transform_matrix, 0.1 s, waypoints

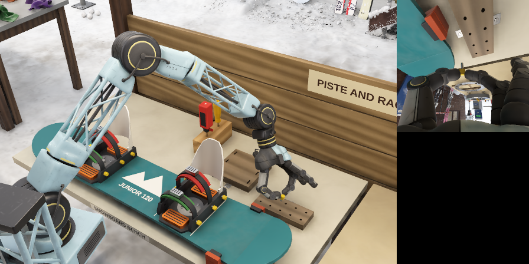R 521 -581 128, -29 -37 -88, 76 -65 2, 7, tips 0 -17 158, 30 110 168, 0 13 160, -30 110 169. Base. Camera -652 -810 1239, 75 33 -58, 36 -93 -6
matrix: 0.582 0.758 -0.294 0.521 0.660 -0.652 -0.374 -0.581 -0.475 0.024 -0.880 0.128; gripper: 0.007; thumb: 0.000 -0.017 0.158; index: 0.030 0.110 0.168; middle: 0.000 0.013 0.160; ring: -0.030 0.110 0.169
base: 0.000 0.000 0.000

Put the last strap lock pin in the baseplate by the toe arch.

matrix: 0.431 0.891 -0.142 0.513 0.811 -0.451 -0.372 -0.554 -0.396 0.046 -0.917 0.157; gripper: 0.000; thumb: 0.000 -0.015 0.157; middle: 0.000 0.009 0.158; ring: -0.030 0.109 0.169
